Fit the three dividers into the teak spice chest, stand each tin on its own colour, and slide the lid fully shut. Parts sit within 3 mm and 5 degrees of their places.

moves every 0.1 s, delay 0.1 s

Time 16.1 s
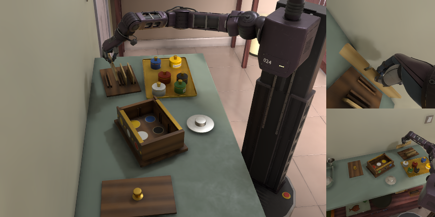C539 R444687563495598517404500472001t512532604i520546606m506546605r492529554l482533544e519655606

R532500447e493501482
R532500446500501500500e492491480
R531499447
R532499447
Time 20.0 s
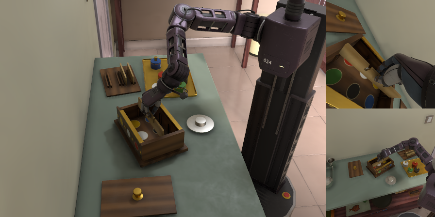C539 R487698488491598516409499458001t512532604i520546606m506546605r492529554l482533544e517632556

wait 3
R501500500
R501502500500500499500
R501505501
R501509501
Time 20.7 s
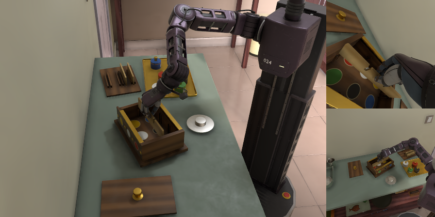C539 R487699488492598516409499458001t512532604i520546606m506546605r492529554l482533544e517632556

R502514500e500505496
R502518500
R502519500
R501520500e497519500
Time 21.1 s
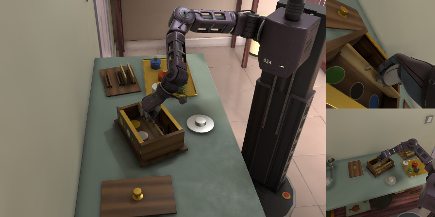C539 R487705489492598516409499458001t512532604i520546606m506546605r492529554l482533544e517634555

R501517500
R501514501
R502509500
R502507500
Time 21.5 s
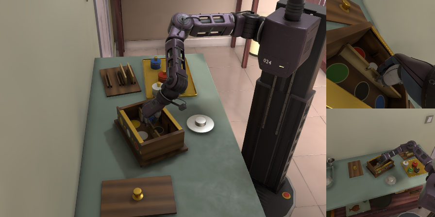C539 R487712489492598516409500458001t512532604i520546606m506546605r492529554l482533544e516640554

hold
hold
R501503500
hold
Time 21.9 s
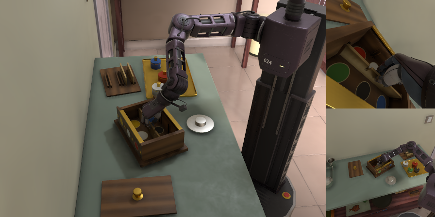C539 R487712489492598516409499458001t512532604i520546605m506546605r492529554l482533544e516641554

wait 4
Rt501511496i499494498m499495498r500499501
Rt501500500i500499500m500499500r500500501
Rt500498500i500502500m500502500r500500499
Rt500496500i500504500m500504500r500501499
Rt500493500i500508500m500508500r500501500l500500501
Ri500507500m500506500r500502500l500500503
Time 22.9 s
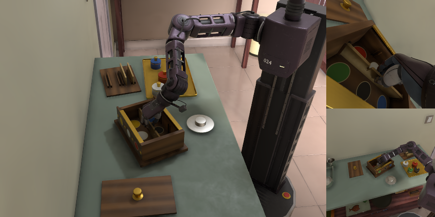C539 R487713488492598516409499458008t512529605i520549606m506549605r492529554l482533544e516641554

Rt501497500i500504500r500502499l500499503
Rm499501500r500502499
R501493500m499500500r500501500l500500501
R501483500r500501500l500500502
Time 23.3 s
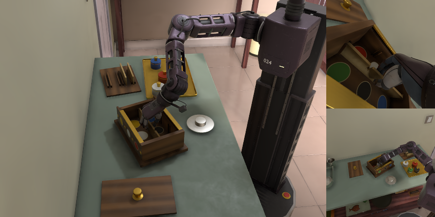C539 R487713489492598516409499458017t512524605i520554606m506554605r492531553l482532547e516641554

R501470502r500501501
R500459506
R496459517l500500501
R490469532500501500500r500501501e496484534
